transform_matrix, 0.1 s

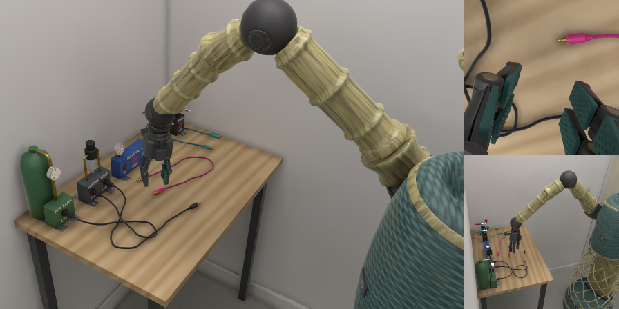R 760 -427 970, 6 3 -100, -89 -46 -7, 50. Base. Camera 478 685 1856, 4 -82 -57, -99 -11 9
matrix: 0.456 -0.888 0.062 0.760 -0.890 -0.455 0.031 -0.427 0.001 -0.070 -0.998 0.970; gripper: 0.050
base: 0.000 0.000 0.000

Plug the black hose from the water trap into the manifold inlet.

matrix: 0.167 -0.985 0.050 0.729 -0.986 -0.167 0.014 -0.426 -0.006 -0.052 -0.999 0.971
